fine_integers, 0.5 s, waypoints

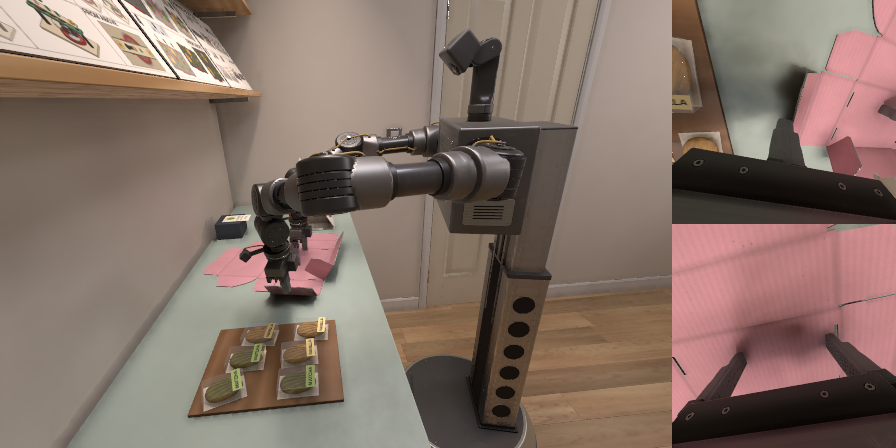R 612 -36 15, 1 0 -100, 5 -100 0, 110. L 567 258 65, 0 -23 -97, 3 -97 23, 0. Base. Camera 278 968 552, 18 -91 -37, -98 -17 -5
61216,-3617,1483,-31405,-733,-134,10991,56717,25817,6540,29116,424,-46,0,0,0,0

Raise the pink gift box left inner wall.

61068,-3602,391,-31377,-836,18,11000,57030,23518,6681,27526,360,41,0,-1,0,-7
